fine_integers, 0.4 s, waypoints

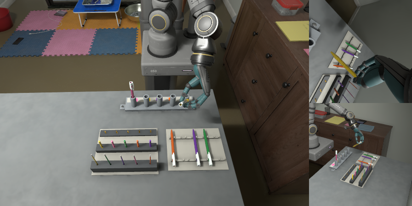R 483 55 155, 30 -69 -66, 69 64 -35, 7, tips 13 29 104, 20 48 105, 5 49 105. Base. Camera 839 -30 602, -62 -1 -79, 0 100 -2
48346,5470,15493,8049,23077,-8138,657,1278,2947,10441,2025,4844,10529,536,4884,10521,0,0,0

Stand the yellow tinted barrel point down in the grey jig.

43472,-528,17491,10725,17520,-10795,0,1359,3541,10283,1917,4604,10457,516,4651,10433,7,2,2
